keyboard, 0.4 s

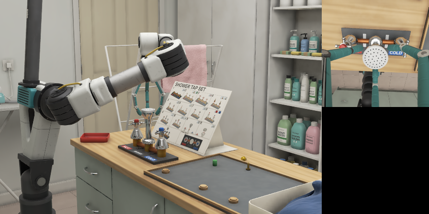R -56 366 1870, -1 100 1, 10 1 -99, 66, tips 0 -39 200, 34 19 199, -34 19 199. Base. Camera 1430, 0 18 98, 100 1 0

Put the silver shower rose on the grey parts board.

> d1 e51 x1
